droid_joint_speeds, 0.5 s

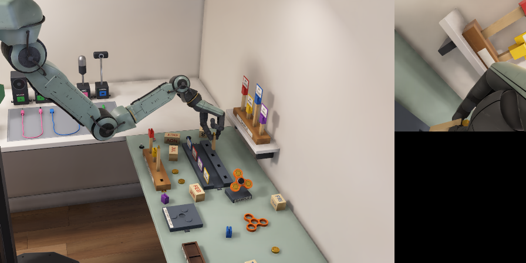R joints -25 32 81 -29 -77 12, 751 200 891, 12 -30 -95, 99 7 10, 0, tips 19 43 148, 22 66 150, 8 54 77, -13 50 68. Torso joints 612. Base. Camera 388 -1562 1945, 14 85 -50, 99 -13 6

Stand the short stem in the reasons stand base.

[0.09, -0.28, 0.72, 0.08, -0.39, -0.27, 1.00, 0.000, 0.000, 0.000, 0.000, 0.000, 0.000, 0.000, 0.000, 0.000, 0.000, 0.004, -0.003, 0.000, 0.000, 0.000, 0.000]
